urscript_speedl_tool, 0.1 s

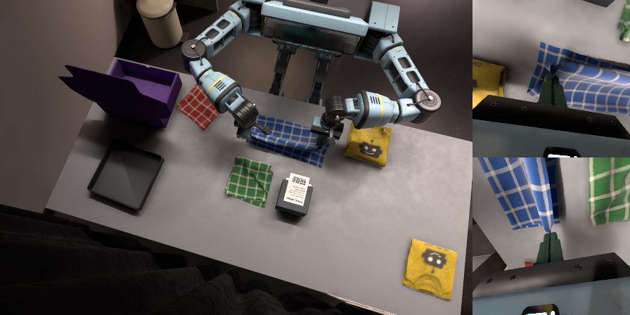R -7 1252 505, 2 100 9, -27 9 -96, 1. L 284 1259 456, -8 97 -24, -95 0 31, 3. Base. Camera 2142, -4 95 30, 100 4 0

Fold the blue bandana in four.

speedl(in_tool([-0.001, 0.012, 0.018, 0.09, 0.01, 0.00]), a=5) # right
rq_move(254) # right
speedl(in_tool([0.016, 0.000, 0.024, 0.00, -0.18, 0.00]), a=5) # left
rq_move(241) # left
set_base([0.000, 0.000, 0.00])
